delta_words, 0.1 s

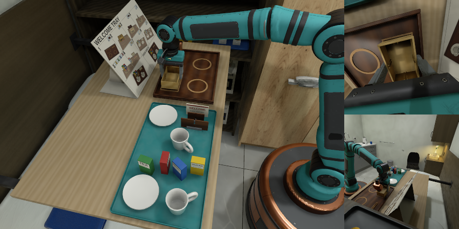R -26 674 848, 0 100 0, -98 0 20, 74. Camera 727, -3 74 67, 100 4 0

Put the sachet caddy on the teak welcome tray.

R left 1 down 10 tipaway 0 close 6
